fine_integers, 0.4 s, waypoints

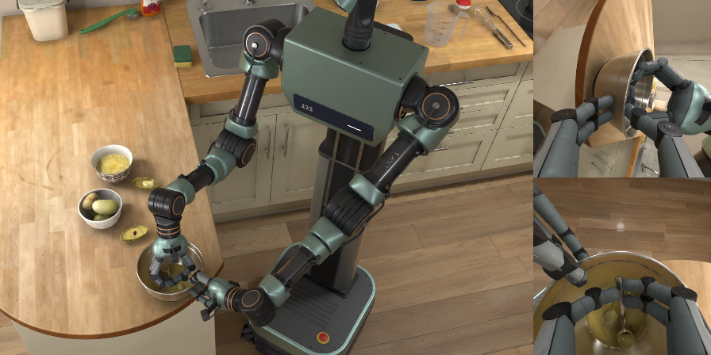R 597 -187 72, 35 27 -90, 75 -65 10, 2, tips 0 -12 130, 12 8 130, -12 7 130. L 573 -133 91, -11 -87 -48, -6 -47 88, 12, tips 0 9 145, 12 -21 146, -12 -21 146. Camera 1249 416 1495, -58 -31 -75, -52 86 5
59651,-18739,7247,-26895,-12646,-6802,222,0,-1176,12968,1151,772,12998,-1151,740,13045,57340,-13321,9061,20631,-1344,-812,1235,0,865,14541,1151,-2062,14634,-1152,-2098,14607

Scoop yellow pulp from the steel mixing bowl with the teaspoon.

58708,-17964,7940,-26458,-14185,-3396,47,0,-923,12793,1151,637,12953,-1151,395,12802,57331,-13350,9038,20545,-1338,-802,0,0,391,14343,1151,-1973,14590,-1151,-1741,14517
